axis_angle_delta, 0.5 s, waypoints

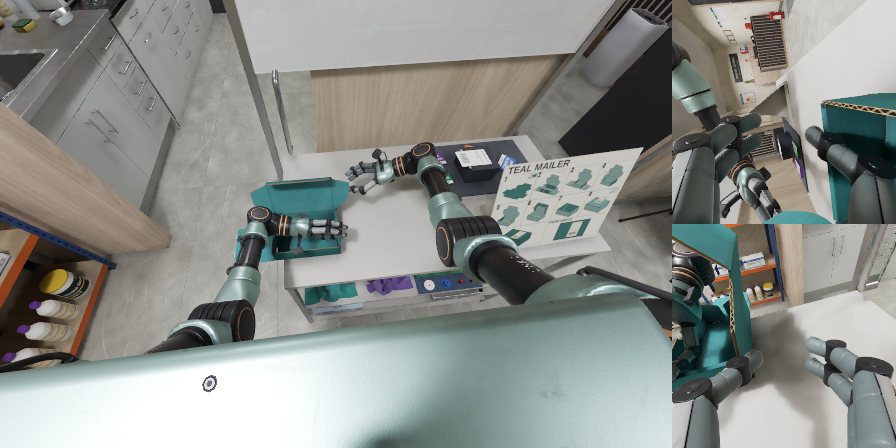R 624 -121 127, 15 86 -48, 97 -21 -9, 41, tips 0 -30 145, 12 29 146, -12 28 146. L 450 -61 106, -17 -97 -19, 22 15 -96, 43, tips 0 30 145, 12 -30 147, -12 -30 147. Base. Head -7 60. Camera 115 -9 755, 49 -6 -87, -12 -99 0

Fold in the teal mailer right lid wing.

right position: 0.3 0.9 -0.3; rotation: -0.61 -0.23 -0.76 0.3; gripper: 4.2; thumb: 0.0 -0.1 0.1; index: 0.0 0.0 0.0; middle: 0.0 0.0 0.0
left position: -0.1 0.3 -1.2; rotation: 0.71 0.69 0.13 0.9; gripper: 7.3; thumb: 0.0 3.0 0.0; index: 0.0 0.0 0.0; middle: 0.0 0.0 0.0
base: 0.0 0.0 0.0
